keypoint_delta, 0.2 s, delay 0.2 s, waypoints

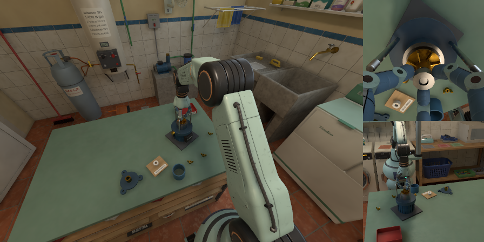R 2 554 589, 0 100 -1, 74 -1 -67, 27, tips 0 -22 146, 19 11 147, -18 11 147. Base. Camera 1573, 0 71 70, 100 0 0

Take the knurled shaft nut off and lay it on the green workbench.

R500499501513500486487500513t500505499i494497498m506497498 B500500500
